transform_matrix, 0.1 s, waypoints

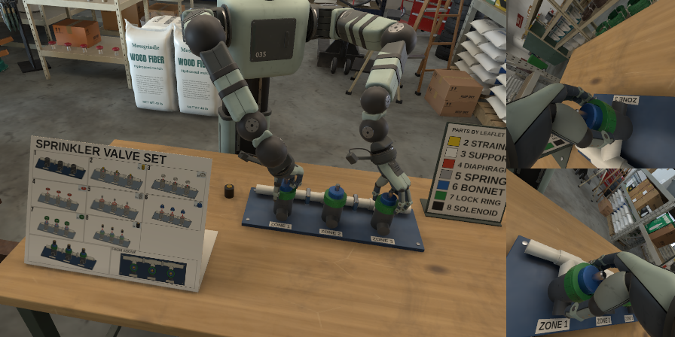R 494 -88 92, 0 0 -100, -49 87 0, 67, tips 13 -1 105, 20 79 106, 5 78 105, -8 34 55. L 620 149 93, 1 -2 -100, -91 -40 -1, 51, tips 14 -6 105, 21 -69 105, 5 -70 105, -8 -34 51. Base. Camera 1172 -449 707, -76 30 -58, 33 94 4
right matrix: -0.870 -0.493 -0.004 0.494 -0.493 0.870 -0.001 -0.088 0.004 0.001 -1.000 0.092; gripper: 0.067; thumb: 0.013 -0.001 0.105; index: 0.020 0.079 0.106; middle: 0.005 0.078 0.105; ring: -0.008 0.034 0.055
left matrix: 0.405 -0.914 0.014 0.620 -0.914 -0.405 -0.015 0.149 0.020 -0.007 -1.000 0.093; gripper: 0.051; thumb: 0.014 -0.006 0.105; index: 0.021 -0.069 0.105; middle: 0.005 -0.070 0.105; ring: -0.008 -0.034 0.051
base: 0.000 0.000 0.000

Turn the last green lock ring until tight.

right matrix: -0.393 -0.919 -0.008 0.494 -0.919 0.393 -0.005 -0.087 0.008 0.005 -1.000 0.093; gripper: 0.059; thumb: 0.013 0.004 0.105; index: 0.020 0.078 0.106; middle: 0.006 0.073 0.105; ring: -0.008 0.034 0.056
left matrix: 0.402 -0.915 0.017 0.621 -0.915 -0.403 -0.014 0.149 0.020 -0.010 -1.000 0.093; gripper: 0.036; thumb: 0.013 -0.020 0.104; index: 0.020 -0.064 0.105; middle: 0.005 -0.064 0.104; ring: -0.008 -0.034 0.049
base: 0.000 0.000 -0.001
